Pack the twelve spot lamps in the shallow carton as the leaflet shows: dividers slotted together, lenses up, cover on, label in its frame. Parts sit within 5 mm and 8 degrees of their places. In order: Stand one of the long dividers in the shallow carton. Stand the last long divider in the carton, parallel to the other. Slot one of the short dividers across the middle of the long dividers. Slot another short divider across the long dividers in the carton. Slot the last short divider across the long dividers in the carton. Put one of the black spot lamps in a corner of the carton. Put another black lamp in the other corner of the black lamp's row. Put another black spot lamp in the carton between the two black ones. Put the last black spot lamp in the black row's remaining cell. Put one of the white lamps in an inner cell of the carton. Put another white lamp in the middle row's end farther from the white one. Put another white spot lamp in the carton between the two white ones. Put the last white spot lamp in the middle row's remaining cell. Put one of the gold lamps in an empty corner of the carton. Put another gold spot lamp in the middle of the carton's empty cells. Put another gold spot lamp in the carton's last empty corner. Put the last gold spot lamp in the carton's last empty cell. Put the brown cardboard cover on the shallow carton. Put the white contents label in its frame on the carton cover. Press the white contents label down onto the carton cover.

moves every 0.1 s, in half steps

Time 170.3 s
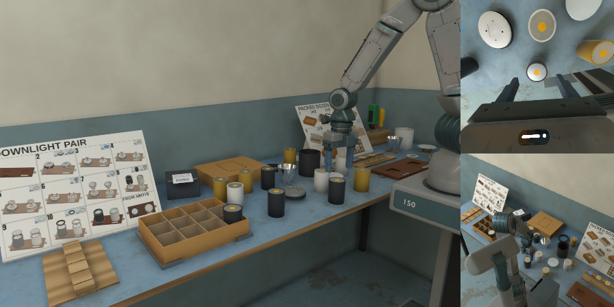C516 R588590504499600499590501543078e627462469

hold
R502500499
hold
hold
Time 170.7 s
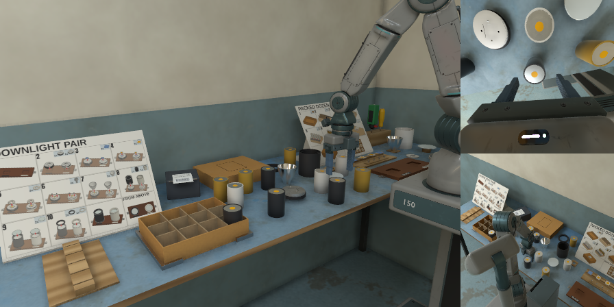C516 R589592505499600500590501543078e626462469

hold
R494520500
R489538497501502497500
R489552497
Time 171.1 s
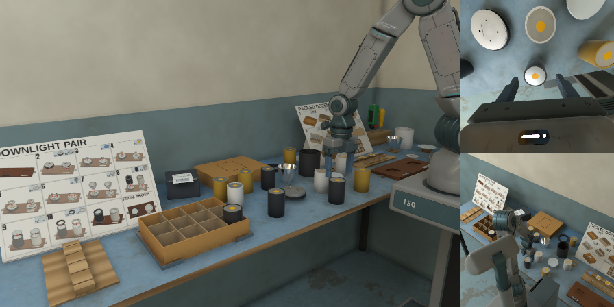C516 R588595505500600500590500543078e622464469

R495550497
R500542500
R501532502
R500518500
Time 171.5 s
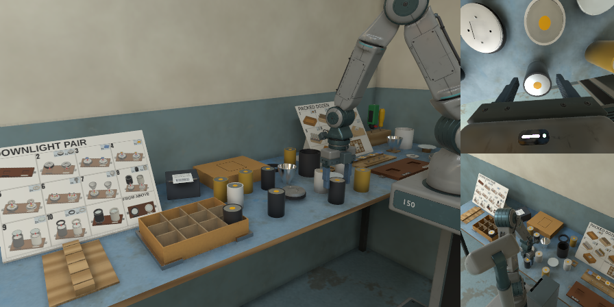C516 R587604504501600500591499542078e614468472

hold
hold
hold
R500500500500500500460
